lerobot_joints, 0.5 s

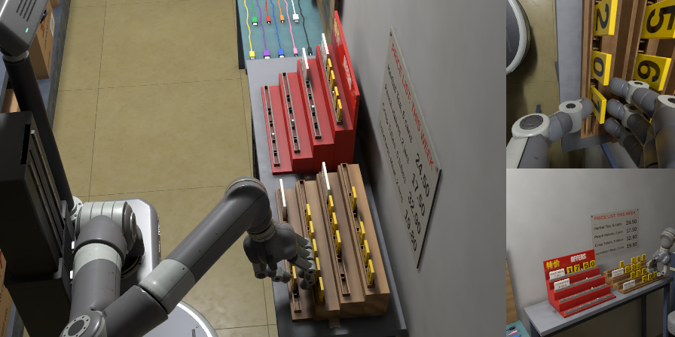R joints 95 74 118 131 -105 104 11, 455 -139 56, 31 -1 -95, 95 -4 31, 16, tips 0 -9 174, 30 31 178, 0 30 178, -30 31 178. Torso joints 550. Camera 291 -1091 1448, 7 68 -73, 99 -12 -2
{"j1.pos": 95.4, "j2.pos": 74.5, "j3.pos": 117.5, "j4.pos": 131.2, "j5.pos": -104.8, "j6.pos": 103.9, "j7.pos": 11.0, "grip.pos": 11, "thumb_x.pos": 0.0, "thumb_y.pos": -9.1, "thumb_z.pos": 173.8, "index_x.pos": 30.3, "index_y.pos": 30.7, "index_z.pos": 178.0, "middle_x.pos": 0.0, "middle_y.pos": 30.4, "middle_z.pos": 178.1, "ring_x.pos": -30.3, "ring_y.pos": 30.7, "ring_z.pos": 178.0, "t1.pos": 550.4}

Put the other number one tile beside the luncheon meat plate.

{"j1.pos": 95.3, "j2.pos": 74.5, "j3.pos": 117.5, "j4.pos": 131.1, "j5.pos": -104.8, "j6.pos": 103.8, "j7.pos": 11.1, "grip.pos": 2, "thumb_x.pos": 0.0, "thumb_y.pos": 0.9, "thumb_z.pos": 168.8, "index_x.pos": 30.3, "index_y.pos": 30.9, "index_z.pos": 178.0, "middle_x.pos": 0.0, "middle_y.pos": 27.4, "middle_z.pos": 179.1, "ring_x.pos": -30.3, "ring_y.pos": 30.9, "ring_z.pos": 178.0, "t1.pos": 550.4}
